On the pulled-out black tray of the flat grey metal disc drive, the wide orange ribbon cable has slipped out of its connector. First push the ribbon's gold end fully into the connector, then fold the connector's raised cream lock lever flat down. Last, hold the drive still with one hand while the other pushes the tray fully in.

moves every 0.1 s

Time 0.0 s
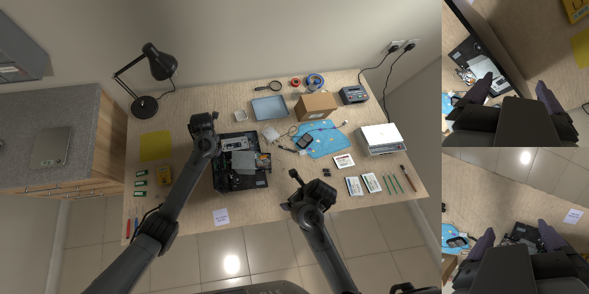C569 R574693267498600501420499440094e588643184 L488685322505600501419503559094e456641239

R500500500500500500460 L500500500500500500460
R499500501500497499460 L500496500501502501460
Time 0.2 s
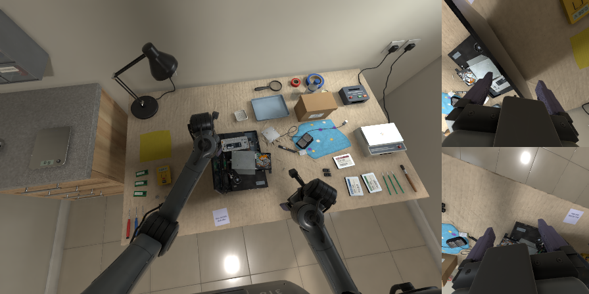C569 R574693267498600501421499439094e588643184 L488685321504600501420503559094e456641239

R497501503501493499460 L499491501504506503460
R494501505502490498500 L498485502506509505500
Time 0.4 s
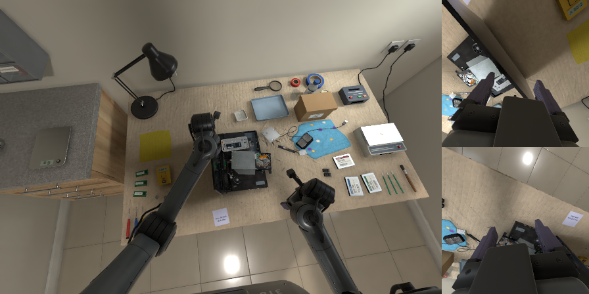C569 R573693268499600502425501434074e588643184 L488682322502600505423498564079e454641239

R492502505503487497460 L498482502507512507460
R493501506503485497460 L499482503508514508460
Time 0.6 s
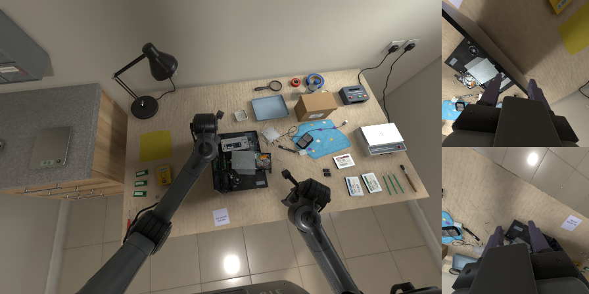C569 R571694269501600504432504426054e590643185 L487678322496599511430490571053e450641240

R492501507503484497460 L498484502508514508460
R492502507504484497460 L498486502507514508460
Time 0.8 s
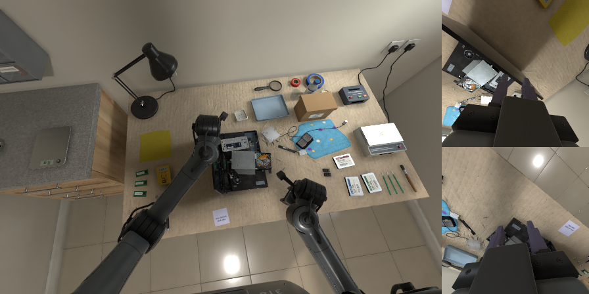C569 R569694271503600507442508419041e591643185 L487675323492598518439481577024e446641241

R492502507504485497460 L499488502507514508469
R491501506503485496466 L499490501506514508500
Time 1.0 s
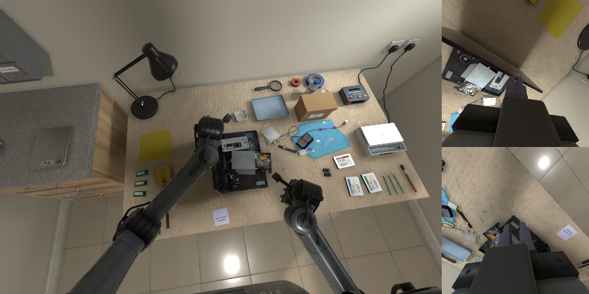C569 R567694272505599510452511413014e591642185 L487672323488596524450473582000e442640242

R492501507503484496500 L499491502506514508500
R493501507503484497500 L499492503506515508500
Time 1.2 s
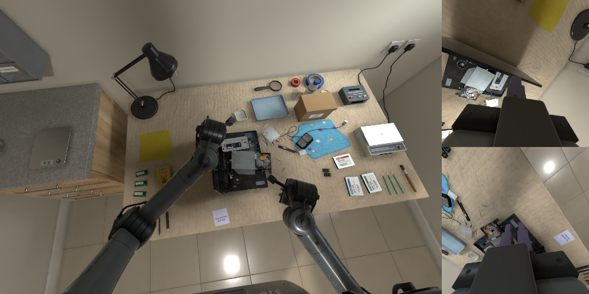C569 R566694274507599513464515408007e594642187 L486670324485594530461466586000e438640243

R491502507504485497500 L498494502506515508500
R492502507504485496500 L499495502506515508500
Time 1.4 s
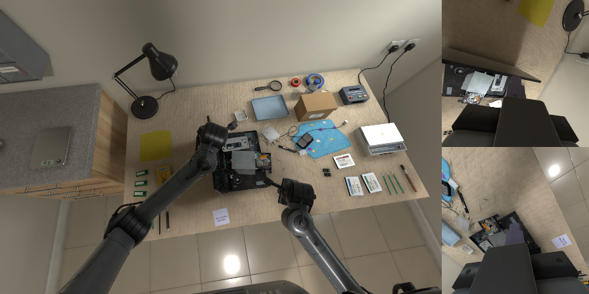C569 R564695275508598517476518405000e594642187 L486669324483592536474460588000e435639243

R492501507503484496500 L500496502506515508500
R492501507503484496500 L500497502505514508500
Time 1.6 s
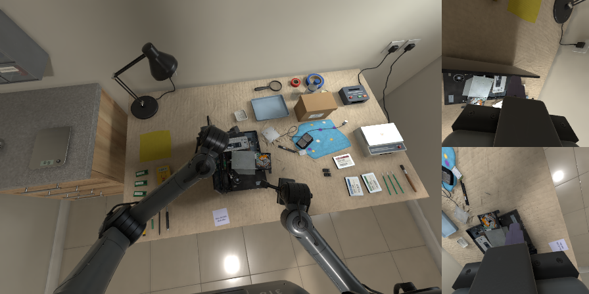C569 R562695277509598520488521403000e597641188 L486668324481589542486455588000e431638244

R491501506504485497500 L500498502505515509500
R492501506504485497500 L500499502505515509500
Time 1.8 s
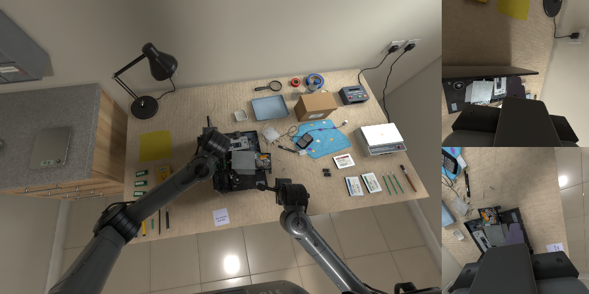C569 R560695278508597524500524403000e598641189 L486668325480585548500451587000e428637244

R491501506504485496500 L500500502504515508500
R492501507504485496500 L500501502504515508500
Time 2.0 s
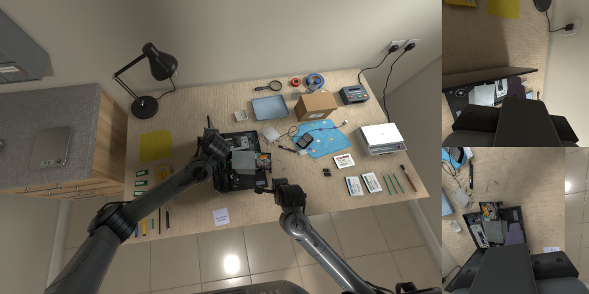C569 R558696280509596528513527404000e601640191 L486668326481583553513449585000e425636245

R493501508504485496500 L501501502504515508500
R491502506503485496500 L500501501503515509500
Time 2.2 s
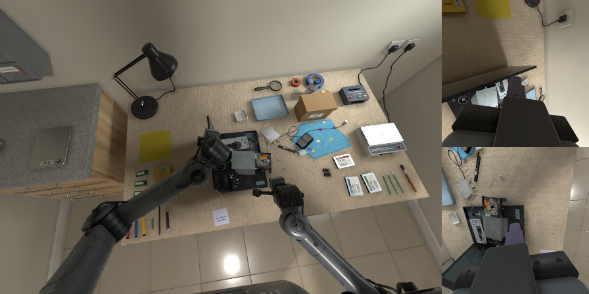C569 R556696281508595532525529407000e602640192 L486668326482580558527448581000e422635245

R491501507503484496500 L500502501503515509500
R491501507504484496500 L500502502503515508500
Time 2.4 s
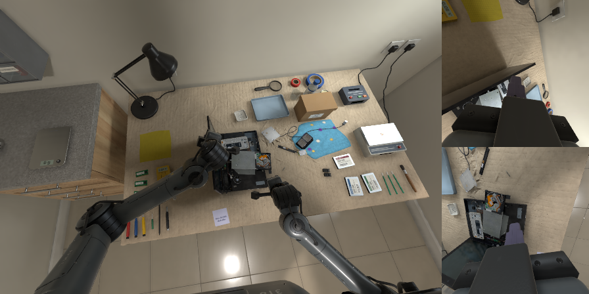C569 R555696283507593535537530412000e604640194 L486668326483577562540448576000e419634246

R491501506504485496500 L501502501503516508500
R492501506504485495500 L502502501502516509500
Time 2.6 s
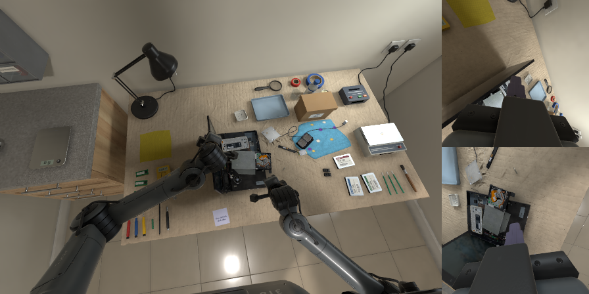C569 R553697284506592538548531418000e606639196 L487669326486575565552449569000e416633246

R491501507504485495500 L501502501502515509500
R491501507503485496500 L501502502502515508500
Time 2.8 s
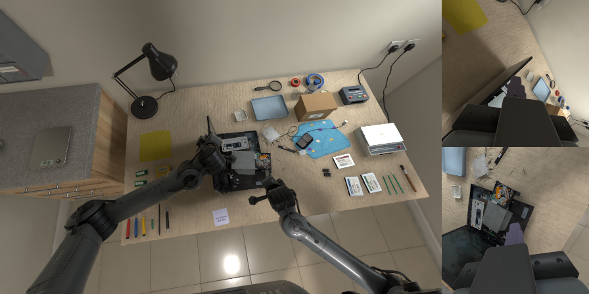C569 R551697286505591542558531425000e610638201 L487669327489573568563452561000e414631246

R490501506503485496500 L501502501502516509500
R491501505504485495500 L500501500501516509500
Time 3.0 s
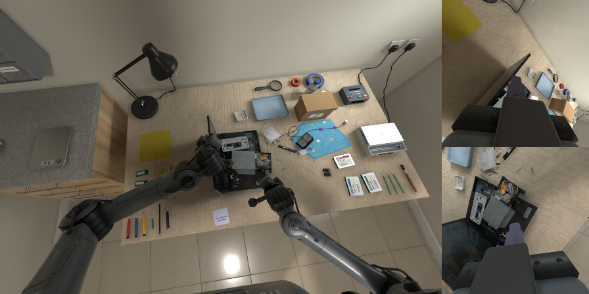C569 R549697287503589545568531433000e611637202 L487670327492571570573457552000e412630247

R492501507504485495500 L501499501501515508500
R492501507503486496500e506497510 L502500500501515508500
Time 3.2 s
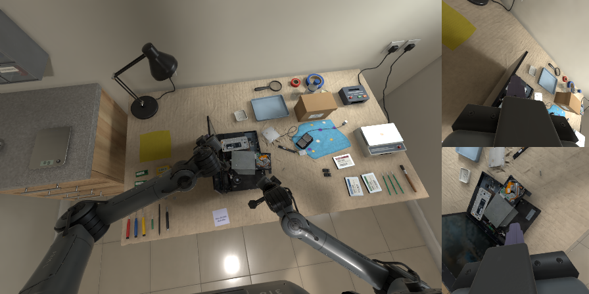C569 R547697289502588547576530442000e613636206 L487670327496570571582461543000e409630246

R491501505503487496500 L501499500501514507500
R493500504502489497500 L501498500500511506500e493497499
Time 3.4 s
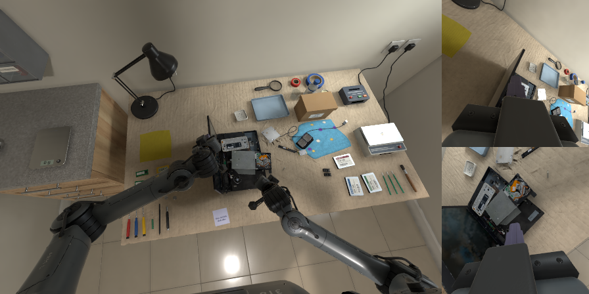C569 R545698290500587550582528451000e615635209 L487669327500570572588466534000e408629246

R496500503502492498500 L501498500500508504500
R497501501501495498500 L500499500500505502500
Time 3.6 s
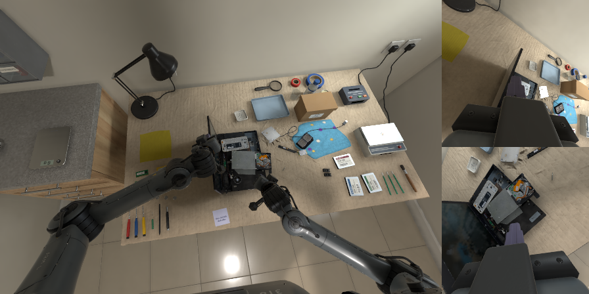C569 R544698290498586551585528456000e615635209 L487669327501570572590468529000e406628246

hold
L500500500
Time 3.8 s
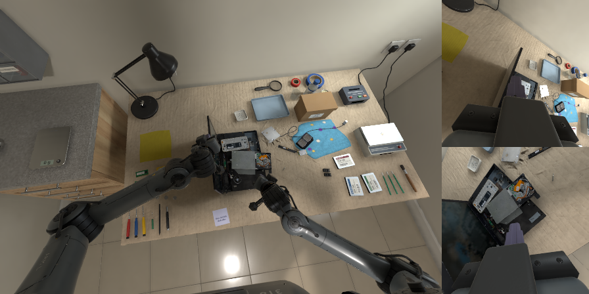C569 R544698291499586550586527456000e615635210 L488669327502570572590468528000e406628245

hold
hold
B500497502
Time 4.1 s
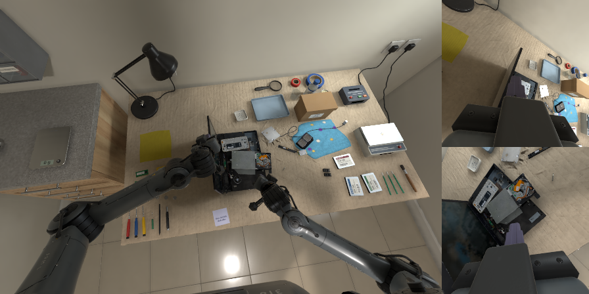C569 R544698290499586550586527456000e615635210 L487669327502570572590468528000e406628245

B498490506
B497481511
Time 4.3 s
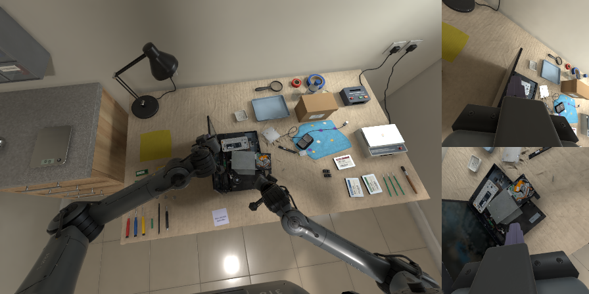C569 R544698291498586550586527456000e614635210 L487669327502570572590468528000e406628246

B496471517
B495462523
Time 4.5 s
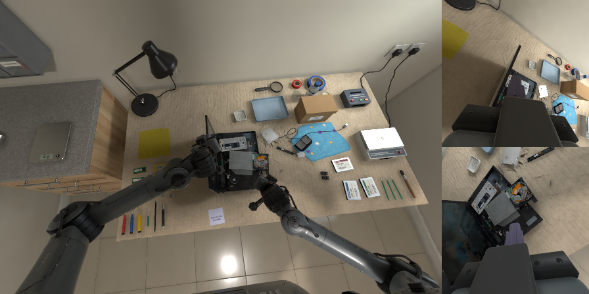C569 R544698291499586550586527456000e613635209 L487669327502570572590468528000e405628246

B494455527
B493448531
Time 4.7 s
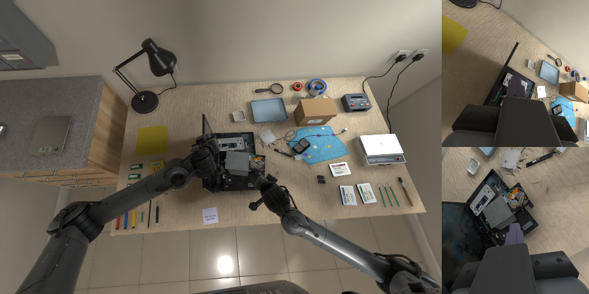C569 R544698291499586550586527456000e612635209 L487669327502570572590468528000e404628247

B492442534
B492438537
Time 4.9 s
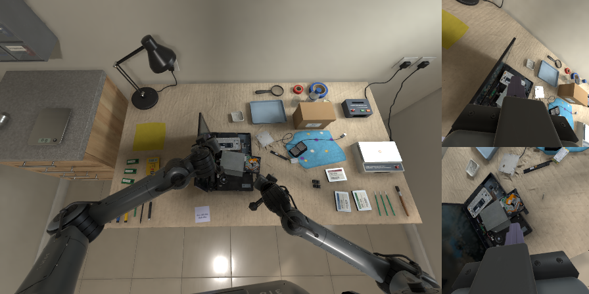C569 R544698291499586550586527456000e612635209 L487669327502570572590468528000e403628247

B492436539
B492434540
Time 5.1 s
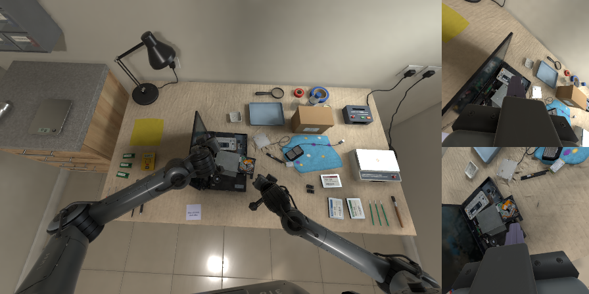C569 R544698291499586550586527456000e612635209 L488669327502570572590468528000e403628247

B492434540
B492435539
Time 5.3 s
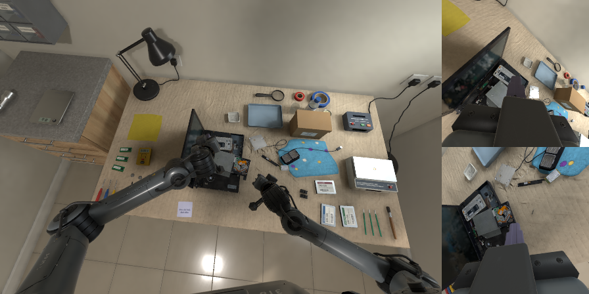C569 R544698291499586550586527456000e612635209 L488669327502570572590468528000e403628247

B492438537
B493442534
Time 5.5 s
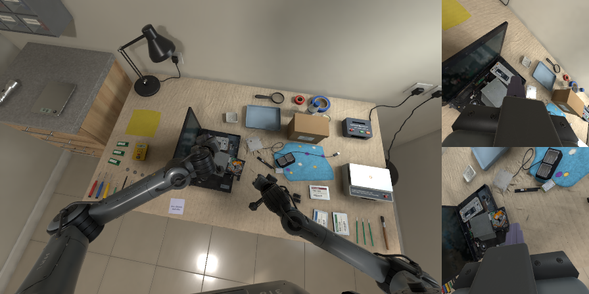C569 R544698291499586550586527456000e612635209 L488669327502570572590468528000e403628247

B493447532
B494454528
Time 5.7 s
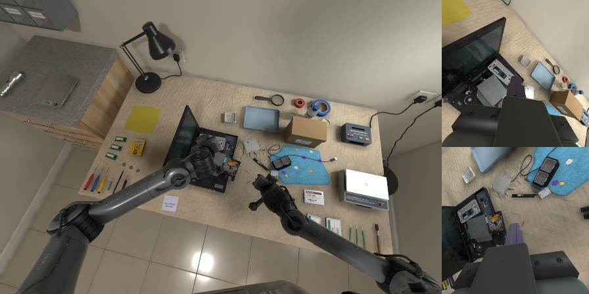C569 R544698291499586550586527456000e613635209 L488669327502570572590468528000e404628247

B495462523
B496471518
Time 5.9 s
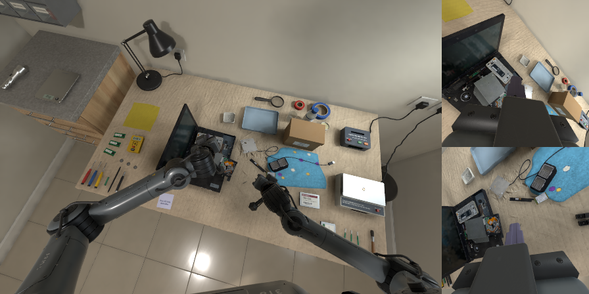C569 R544698291499586550586527456000e613635210 L488669327502570572590468528000e405628246

B497480512
B498489507
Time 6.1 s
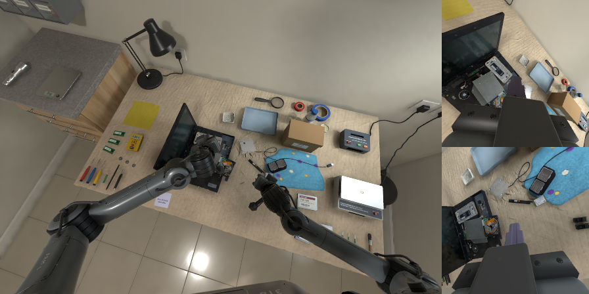C569 R544698291499586550586527456000e614635210 L488669327502570572590468529000e406628246

hold
hold
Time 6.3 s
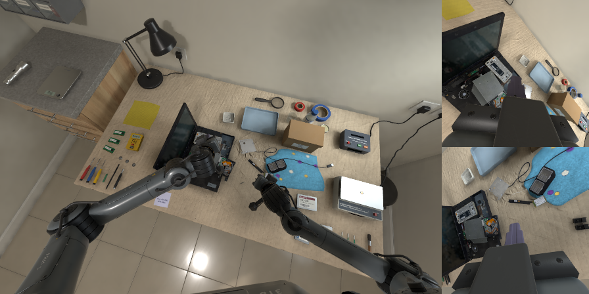C569 R544698290499586550586527456000e615635210 L488669327502570572590468529000e406628245

hold
hold
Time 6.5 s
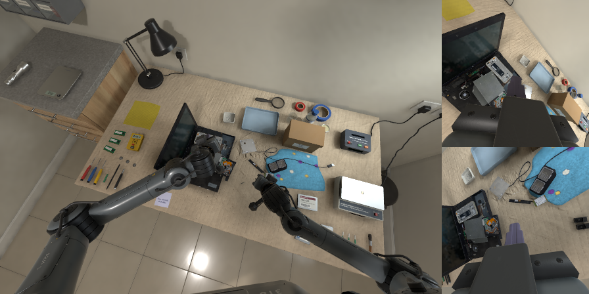C569 R544698291499586550586527456000e615635210 L487669327502570572590468529000e406628245

hold
R492505505501496498500 L497510499500504502500
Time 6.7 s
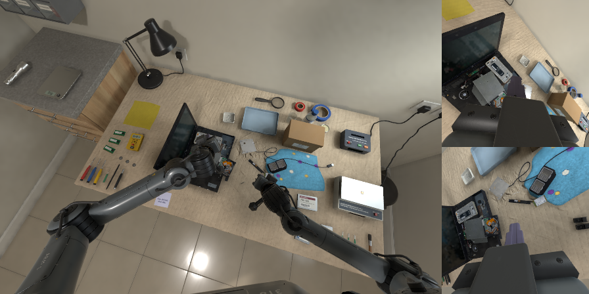C569 R544698291499586550586527457000e615635210 L488669327502570572591468528000e406628245

R482511512501491497500 L494521498499509504500
R474516517502487496500 L491530497499512506500
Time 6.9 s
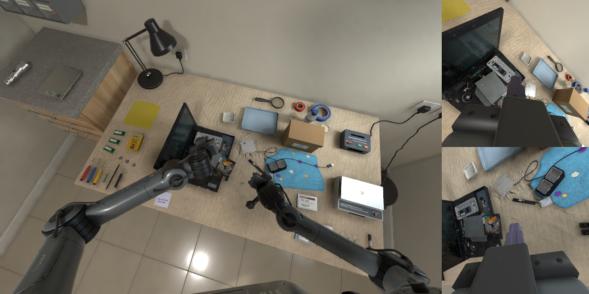C569 R539701294497586551590525464000e613637213 L486675326505570571594472521000e404628245

R471519518503484494500 L491536495499514507500
R471519519503483493500 L490538495499516508500e489492501
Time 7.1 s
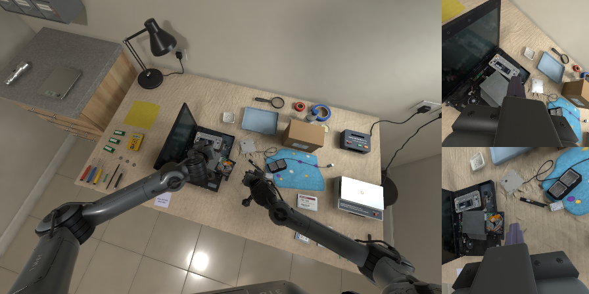C569 R532706298495585553595520477000e608640218 L484684325509571570597478510000e402626244

R470518520503483494500 L490539496498516508500e491492502
R471518519503484494500 L490540496498516507500
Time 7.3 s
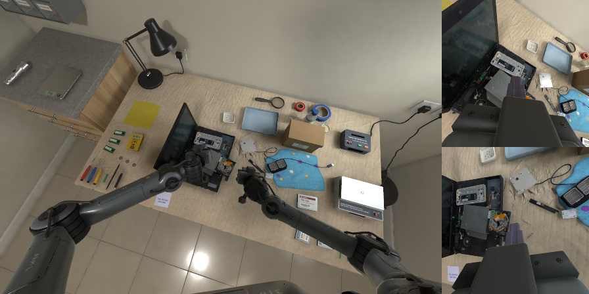C569 R526710303492584554598516490000e604642223 L481692324513573567599484498000e400624245

R472518518503484494500 L491540494498516507500
R472518518503483494500 L489540494498516507500
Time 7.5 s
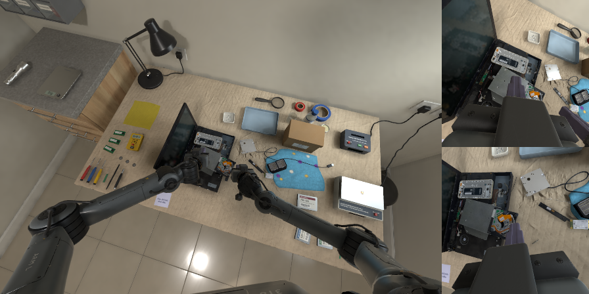C569 R519714307489583555599511503000e599643228 L479702323517575564598490486000e399624245

R473517517504484494500 L489540495498516507500e501498503
R476515516504485494500 L490537495498515506500e503498505
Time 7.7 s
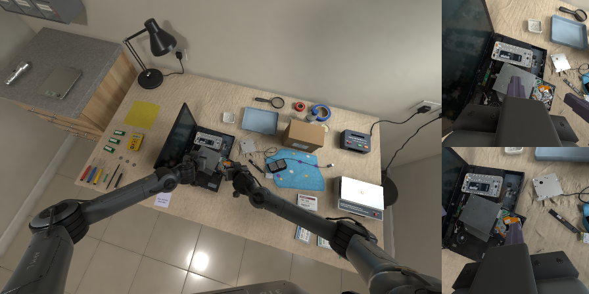C569 R513718311487582556599506515000e594644233 L477710322521576561596495474000e399624245

R479513514503487495500 L492533495498513505500
R485509510502490496500 L494525496498510504500
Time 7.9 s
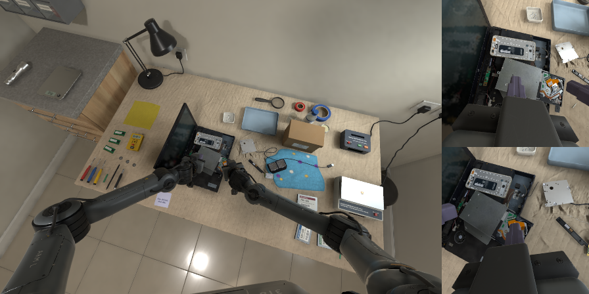C569 R509720314484581556597502524000e590645237 L475717321523578558594498465000e400624246

R491506506501493497500 L496516497499507503500
R495503503501496499500 L497509499500504502500
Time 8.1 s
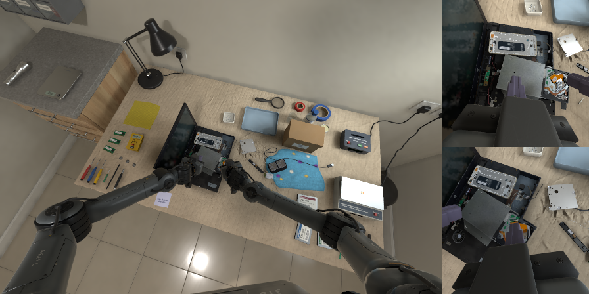C569 R508721315483581556596500529000e588645239 L474720321525579557592499461000e401624246

R497502501 L499504500
hold
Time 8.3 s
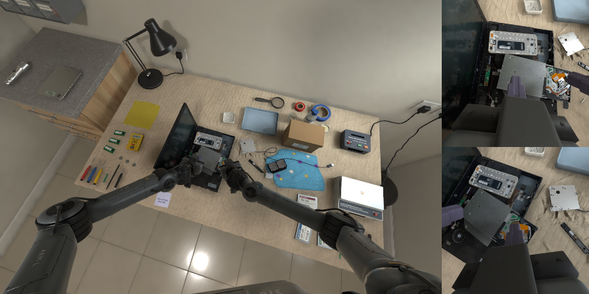C569 R507722315483581556596500529000e588645239 L474721321525579556592500460000e401624247

R499500501 L500501499
R500500501
